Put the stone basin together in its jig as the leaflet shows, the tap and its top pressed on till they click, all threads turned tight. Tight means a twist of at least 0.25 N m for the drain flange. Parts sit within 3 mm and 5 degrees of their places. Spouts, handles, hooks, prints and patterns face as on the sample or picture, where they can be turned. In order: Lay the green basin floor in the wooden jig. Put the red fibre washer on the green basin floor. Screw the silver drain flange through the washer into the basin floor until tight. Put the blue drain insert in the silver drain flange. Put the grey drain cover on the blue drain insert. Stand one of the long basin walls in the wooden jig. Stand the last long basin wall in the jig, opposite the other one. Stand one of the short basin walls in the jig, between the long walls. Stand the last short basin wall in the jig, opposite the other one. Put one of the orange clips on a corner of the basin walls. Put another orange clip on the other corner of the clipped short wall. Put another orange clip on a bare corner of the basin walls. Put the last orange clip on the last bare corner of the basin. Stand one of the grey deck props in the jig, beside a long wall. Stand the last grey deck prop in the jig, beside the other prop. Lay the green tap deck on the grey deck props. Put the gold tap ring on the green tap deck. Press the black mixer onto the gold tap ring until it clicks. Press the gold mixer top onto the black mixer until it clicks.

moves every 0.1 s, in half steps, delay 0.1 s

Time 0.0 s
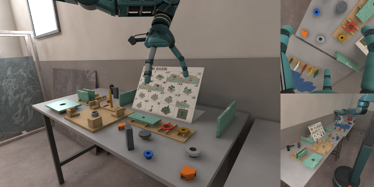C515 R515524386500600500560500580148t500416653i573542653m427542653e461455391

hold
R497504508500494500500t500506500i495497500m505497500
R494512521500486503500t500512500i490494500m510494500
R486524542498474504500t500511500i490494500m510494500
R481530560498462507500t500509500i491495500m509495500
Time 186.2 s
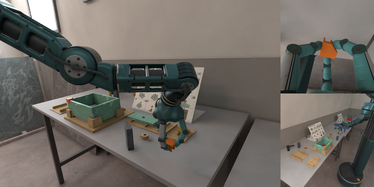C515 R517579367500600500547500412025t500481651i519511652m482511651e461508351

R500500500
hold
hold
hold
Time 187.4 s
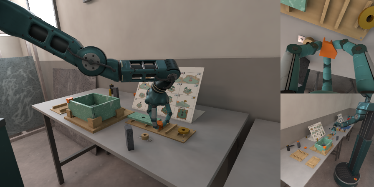C515 R512579411500600500562500421025t500481651i519511652m482511651e459508385

Rm534482475 B566504567
Rt500527484m534482475 B565504565
Rm534482475 B560504560
Rm534482475 B552503552
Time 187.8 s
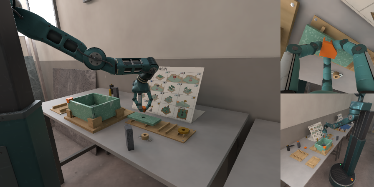C515 R493579468500600500577500437025t500481651i519511652m482511651e445508435

R501498494m534482475 B544502543
Rm534482475 B533502532
Rm534482475 B521501521
Rm534482475 B509501508
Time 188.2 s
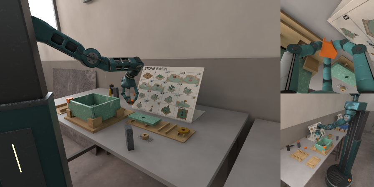C515 R477579496500600499585500447025t500481651i519511652m482511651e436508455

R504498493m534482475
Rm534482475
Rm534482475
Rm534482475
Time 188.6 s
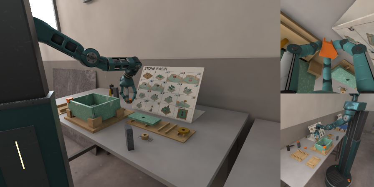C515 R477579496500600500585500447025t500481651i519511652m482511651e436507455

Rm534482475
Rm534482475
Rm534482475
Rm534482475
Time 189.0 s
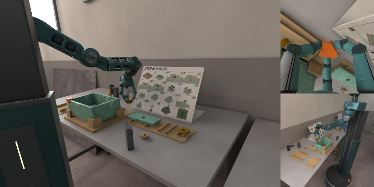C515 R477579497500600500585500447025t500481651i519511652m482511651e436507455

Rm534482475
Rm535482475
R500500502503496497500m535482475 B500500500
R499498504508486492500m535483475
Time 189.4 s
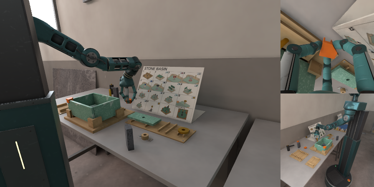C515 R477579497500600500585500447025t500481651i519511652m482511651e436507455

R497496505513474483500m535483475
R494496509517462473500m535483475
R493494511519452466500m535483475
R491492512518446461500m535483475
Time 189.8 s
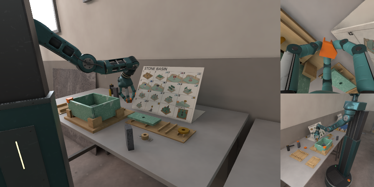C515 R477578499514598512594491466025t500481651i519511652m482511651e428518451

R490490514515442458500m535483475
R488488514509442455500m535483475
R487484511506442454500m535483475
R483480510500444452500m535483475
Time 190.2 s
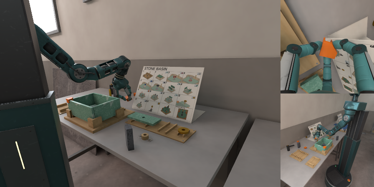C515 R475576502534589531593463504025t500481651i519511652m482511651e416528448

R483478510493444453500m535483475
R479476511490444452500i464479470m535483475
R477472511483446454500m535483475
R473470510478448455500m535483475
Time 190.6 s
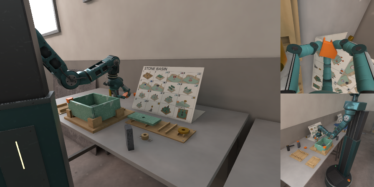C515 R472571504546578543571439536025t500481651i519511652m482511651e408532446

R471468509474448456500i464479471m535483475
R467466508470448457500m535483475
R463466507465448460500m535483475
R459468508462450462500m535483475
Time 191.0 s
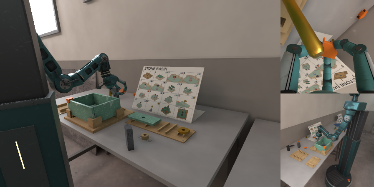C515 R465563506552570549523433571025t500481651i519511652m482511651e398536445

R456468510461450465500m535483475
R454472511459450467500m535483475
R452474510456448470500m535483475
R448478511455448474500m535483475
